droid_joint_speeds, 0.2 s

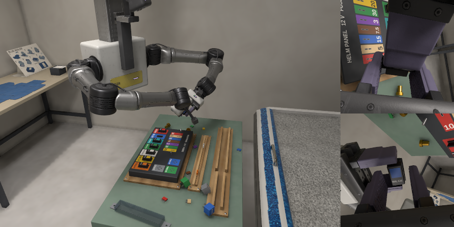R joints 90 19 -101 96 -44 55 59, 421 73 175, -49 57 -66, -19 -80 -56, 36. L joints 82 54 -98 119 -52 41 -27, 405 100 156, -19 -81 -56, -85 -15 50, 43. Torso joints 358. Base. Camera 1181 -758 705, -64 63 -44, 71 70 -2

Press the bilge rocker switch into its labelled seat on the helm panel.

[-0.03, -0.06, -0.03, 0.01, -0.04, -0.07, 0.02, 0.62, 0.00, 0.00, 0.00, 0.00, 0.00, 0.00, 0.00, 0.65, 0.000, 0.000, 0.000, 0.00]
